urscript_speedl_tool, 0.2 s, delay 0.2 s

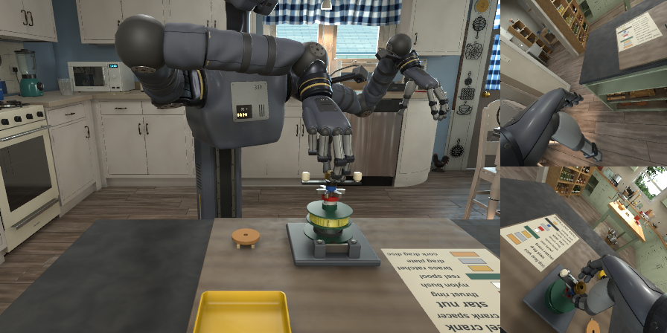R 151 183 597, 1 100 0, 18 0 -98, 33, tips 15 23 124, 24 71 126, 6 71 126, -10 41 65, -22 40 59. L 498 132 1004, 0 100 0, -51 0 86, 96, tips 15 12 123, 21 -106 124, 4 -106 125, -13 -107 122, -28 -104 102. Base. Camera 344, 0 28 96, 100 0 0

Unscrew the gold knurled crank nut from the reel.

speedl(in_tool([0.001, 0.006, -0.002, -0.03, 0.02, 2.23]), a=5) # right
rq_move(168) # right
set_thumb([0.000, 0.000, 0.000]) # right
set_index([0.000, 0.000, 0.000]) # right
set_middle([0.000, 0.000, 0.000]) # right
set_ring([0.000, 0.000, 0.000]) # right
set_little([-0.004, -0.005, 0.002]) # right
speedl(in_tool([0.000, 0.000, 0.000, 0.00, 0.00, 0.00]), a=5) # left
rq_move(0) # left
set_thumb([0.000, 0.000, 0.000]) # left
set_index([0.000, 0.000, 0.000]) # left
set_middle([0.000, 0.000, 0.000]) # left
set_ring([0.000, 0.000, 0.000]) # left
set_little([0.000, 0.000, 0.000]) # left
set_base([0.000, 0.000, 0.00])
